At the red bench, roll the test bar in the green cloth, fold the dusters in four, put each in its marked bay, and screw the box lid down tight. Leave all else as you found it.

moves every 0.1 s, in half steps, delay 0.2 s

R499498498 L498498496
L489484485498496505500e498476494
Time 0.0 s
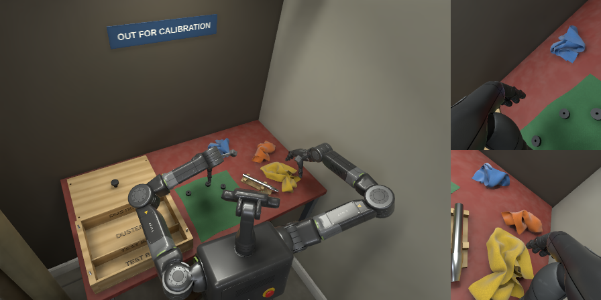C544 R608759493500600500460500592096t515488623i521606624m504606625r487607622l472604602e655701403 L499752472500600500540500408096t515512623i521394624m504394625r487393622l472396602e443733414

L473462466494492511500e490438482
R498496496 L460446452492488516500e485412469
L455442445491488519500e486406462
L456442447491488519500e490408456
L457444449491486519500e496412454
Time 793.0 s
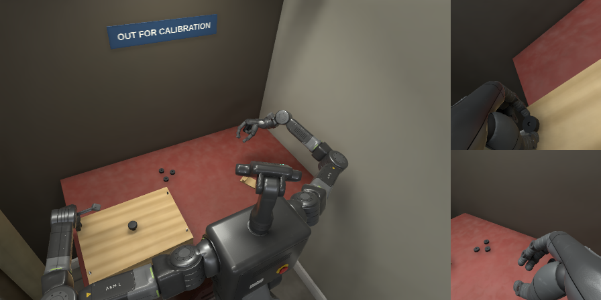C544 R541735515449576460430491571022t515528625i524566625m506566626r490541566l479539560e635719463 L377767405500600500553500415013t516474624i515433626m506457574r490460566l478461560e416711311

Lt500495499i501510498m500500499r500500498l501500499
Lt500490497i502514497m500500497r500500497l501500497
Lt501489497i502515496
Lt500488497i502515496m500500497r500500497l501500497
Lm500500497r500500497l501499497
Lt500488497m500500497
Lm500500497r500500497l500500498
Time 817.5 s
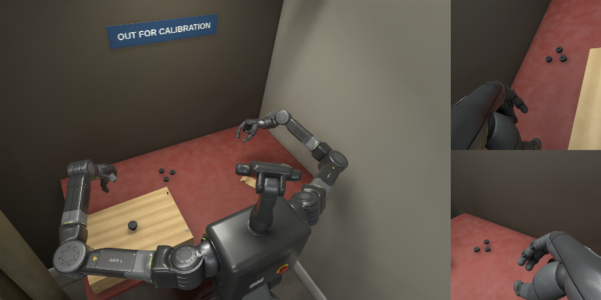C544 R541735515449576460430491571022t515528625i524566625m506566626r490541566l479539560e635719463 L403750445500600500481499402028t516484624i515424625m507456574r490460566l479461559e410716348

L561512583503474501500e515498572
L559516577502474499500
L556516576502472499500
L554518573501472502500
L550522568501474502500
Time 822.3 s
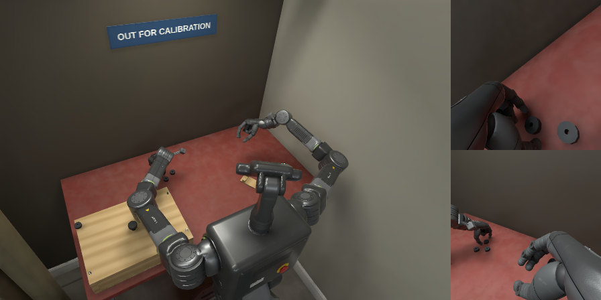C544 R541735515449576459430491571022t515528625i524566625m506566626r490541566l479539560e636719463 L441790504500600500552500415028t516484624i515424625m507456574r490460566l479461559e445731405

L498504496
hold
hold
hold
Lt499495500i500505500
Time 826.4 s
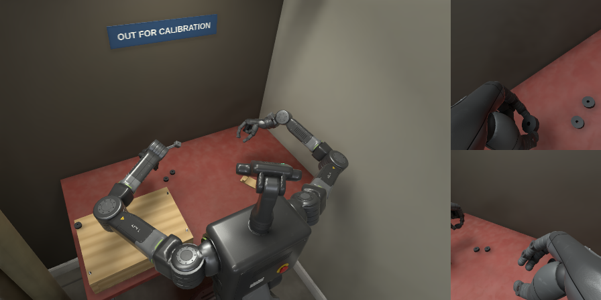C544 R541735515449576459430491571022t515528625i524566625m506566626r490541566l479539560e636719463 L438758480499600500557501418012t516473624i515436625m507455562r490458556l478458551e424717387

L471470406
L470474402e465484411
L468478398
L467482395
L465484391
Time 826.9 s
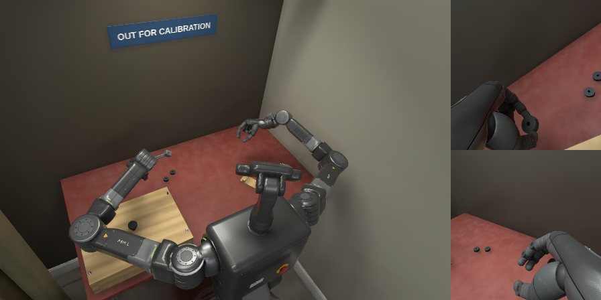C544 R541736515449576459430491571022t515528625i524566625m506566626r490541566l479539560e636719463 L431750457499600501557501418012t515473624i515436625m507455562r490457556l478458550e414714366

L464488389
L466490388
L466494388
L466494388
L468496392
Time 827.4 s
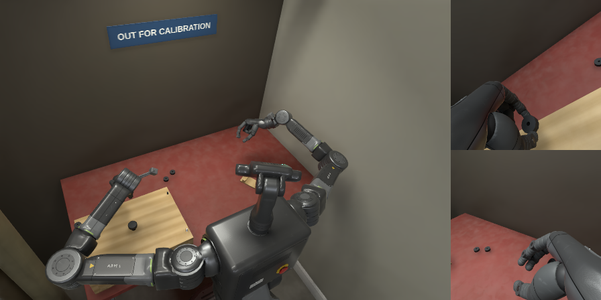C544 R541735515449576459430491571022t515528625i524566625m506566626r490541566l479539560e635720463 L422747429500600500557501418012t515473624i515436625m507455562r490457556l478458550e410712337

L470498393
L472500397
L473502401
L476504406
L476504412
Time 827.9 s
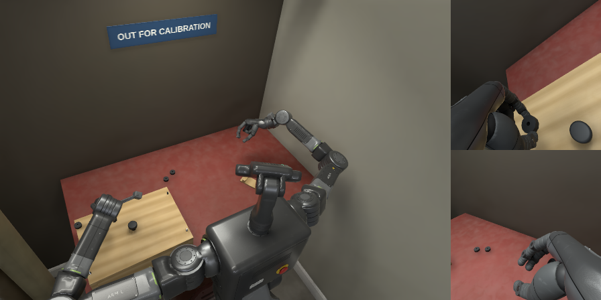C544 R541735515449576460430491571022t515528625i524566625m506566626r490541566l479539560e635720463 L414747401500600500557500418012t515473624i515436625m507455562r490457556l478458550e418708305

L477506419
L480508426e560492431
L482508432
L485508439
L486512445
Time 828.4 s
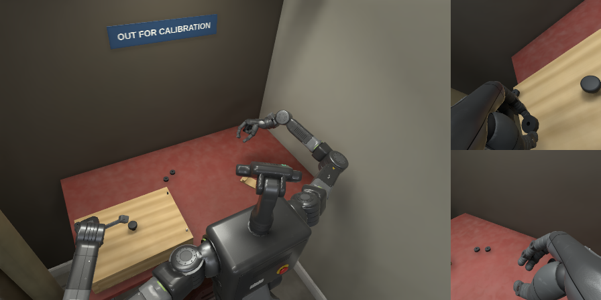C544 R541735515449576460430491571022t515528625i524566625m506566626r490541566l479539560e635719463 L408748380500600500557500418012t515473624i515436625m507455562r490457556l478458550e434704283

L487512453
L488512462
L491512469
L494512474
L493512479
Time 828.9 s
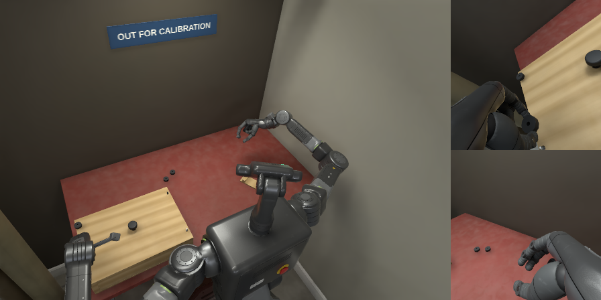C544 R541735515449576460430491571022t515528625i524566625m506566626r490541566l479539560e635719463 L405752367500600500557500418012t515473624i515436625m507455562r490457556l478458550e445702274

L495512483
L496514484
L495512489
L496512491
L496512491
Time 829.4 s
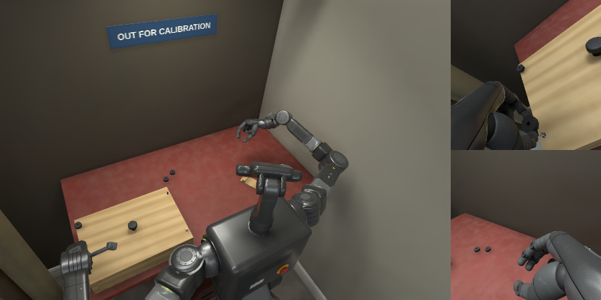C544 R541735515449576460430491571022t515528625i524566625m506566626r490541566l479539560e635719463 L404755361500600500557500418012t515473624i515436625m507455562r490457556l478458550e450701271

L497512493
L498510494e505508496
L498508494
hold
L500502500
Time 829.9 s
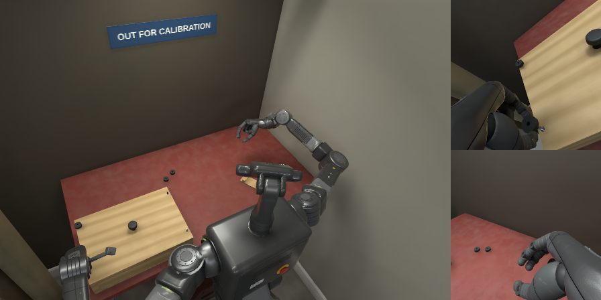C544 R541735515449576460430491571022t515528625i524566625m506566626r490541566l479539560e635719463 L403758359500600500557500418012t515473624i515436625m507455562r490457556l478458550e451702270

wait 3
Lt502490498
hold
L500500504
hold
L500500504
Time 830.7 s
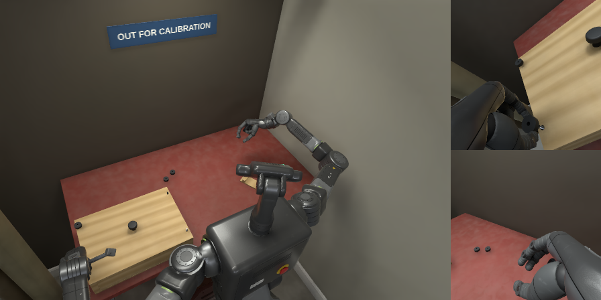C544 R541735515449576460430491571022t515528625i524566625m506566626r490541566l479539560e635719463 L403759359500600500557500418012t515473624i515436625m507455562r490457556l478458550e452702270

hold
hold
hold
L496508502
L493516503
L495520504
